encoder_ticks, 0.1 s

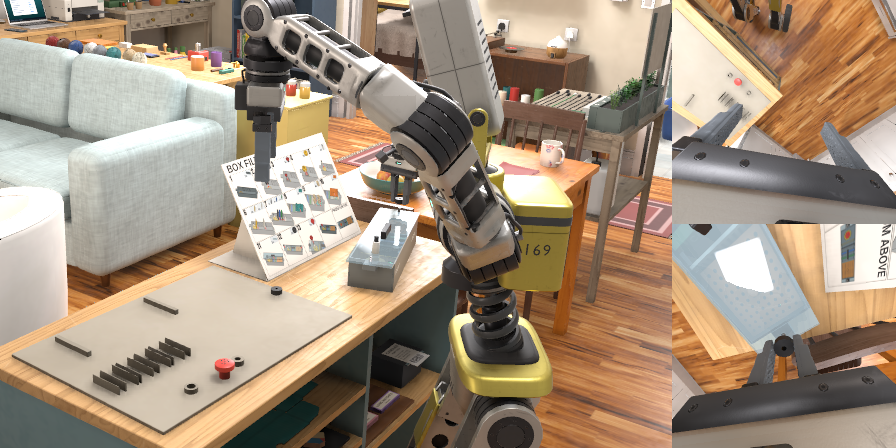R joints 104 110 -107 49 -91 84 -116, 98 -768 118, 0 0 -100, 83 -56 1, 26. L joints 154 36 -122 78 -45 112 -145, 392 242 511, 0 0 -100, 0 100 0, 110. Torso joints 448. Base. Camera 303 1457 878, -1 -94 -35, -100 0 5
3228,3298,835,2608,1012,3002,733,26,3798,2459,661,2931,1538,3317,403,110,448,0,0,2048

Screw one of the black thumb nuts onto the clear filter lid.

3235,3298,811,2606,1023,2987,732,0,3798,2459,661,2931,1538,3317,403,110,448,0,0,2048
